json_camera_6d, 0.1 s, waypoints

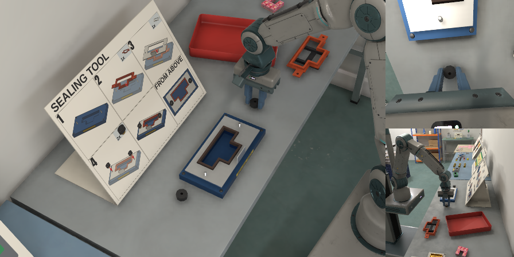R 165 -73 1593, 3 66 75, -86 -37 35, 26. Base. Camera 1194, -3 -65 -76
{"arm": {"position": [0.165, -0.073, 1.593], "rotation": [-0.511, 0.659, -0.552, -0.859, -0.369, 0.354], "gripper": 0.026}, "base": [0.000, 0.000, 0.000]}

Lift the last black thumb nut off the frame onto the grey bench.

{"arm": {"position": [0.165, -0.073, 1.592], "rotation": [-0.506, 0.661, -0.554, -0.862, -0.365, 0.351], "gripper": 0.042}, "base": [0.000, 0.000, 0.000]}
